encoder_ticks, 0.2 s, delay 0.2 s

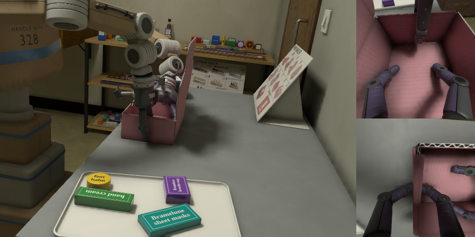R joints 101 4 -110 69 -68 9 66, 492 -104 806, 13 6 -99, -1 100 6, 3, tips 0 -12 144, 0 8 143. L joints 81 12 -95 56 -42 28 141, 500 -14 797, 0 -75 -66, -100 0 0, 73, tips 0 46 147, 0 -44 147. Torso joints 406. Base. Camera 708 -1078 1212, -12 93 -33, 98 17 10
3202,2093,795,2828,1270,2155,2803,3,0,-12,144,0,8,143,2971,2181,972,2682,1574,2368,3654,73,0,46,147,0,-44,147,406,0,0,2048

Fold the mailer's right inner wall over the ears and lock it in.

3199,2079,784,2783,1279,2166,2771,0,0,17,126,0,-21,125,3002,2296,1009,2766,1576,2427,3667,76,0,47,146,0,-46,147,407,0,0,2048
